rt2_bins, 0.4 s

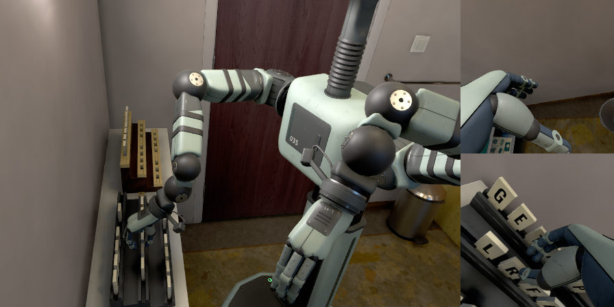R 561 -87 107, 0 -1 -100, 94 -35 0, 19, tips 13 23 105, 20 56 105, 6 55 106, -8 34 55. L 461 343 433, 0 0 -100, -96 -29 0, 81, tips 13 10 103, 18 -89 104, 3 -89 105, -11 -90 102. Base. Camera 767 573 862, -48 -68 -55, -85 52 10

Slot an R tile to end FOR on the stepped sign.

0 127 128 122 128 128 128 197 128 129 128 128 127 128 128 127 128 128 128 128 128 128 128 128 128 128 0 128 128 128 128 128 128 128 128 128 128 128 128 128 128 128
